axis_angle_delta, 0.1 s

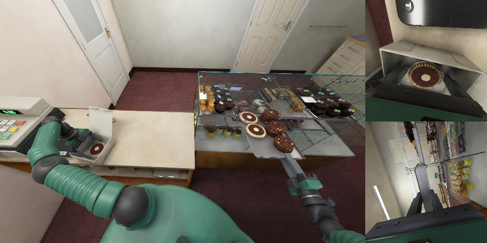R 504 -319 1155, 92 37 -12, -11 -5 -99, 25. L 185 703 978, 6 -30 -95, 98 21 0, 110. Base. Head 25 52. Camera 102 32 1712, 56 26 -79, 42 -91 0

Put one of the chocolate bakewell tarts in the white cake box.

right position: -0.1 0.0 0.3; rotation: 0.10 -0.98 0.18 1.4; gripper: 0.0
left position: -0.1 0.0 2.1; rotation: 0.07 -1.00 0.04 0.1
base: 0.0 0.0 0.0
head: -0.2 -0.2
